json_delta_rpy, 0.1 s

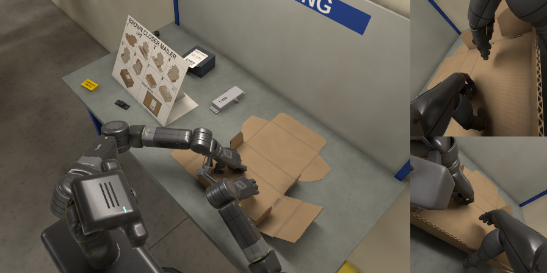R 458 5 51, 2 0 -100, 100 5 2, 96, tips 17 -10 124, 21 106 124, 4 107 125, -13 107 122, -28 101 104. L 525 111 -1, 1 0 -100, -74 67 -1, 28, tips 15 -17 107, 16 -77 108, 6 -44 74, -10 -40 66, -21 -39 59. Base. Camera 20 -314 1107, 40 45 -80, 75 -66 0

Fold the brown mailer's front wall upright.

{"right": {"position": {"x": -6.6, "y": -0.8, "z": -9.6}, "rotation": {"roll": -0.1, "pitch": 0.5, "yaw": 0.0}}, "left": {"grip": 0.32}}
